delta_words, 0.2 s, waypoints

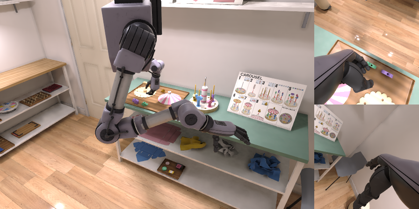R 266 579 629, 36 92 -12, 93 -35 12, 96, tips 15 -12 123, 26 105 124, 5 106 125, -16 106 122, -40 102 103. L -103 755 1451, -54 70 47, -23 -66 72, 28, tips 15 -26 124, 22 -69 125, 5 -68 125, -11 -40 66, -27 -38 59. Base. Camera 885, -2 52 85, 100 4 0

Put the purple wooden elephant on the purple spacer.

R right 0t500500500i500500500m500500500r500500500 L left 58 down 25 away 12 tipnear 25 cw 31 tipleft 7t500500500i500500500r500499499l500500500 B500500500
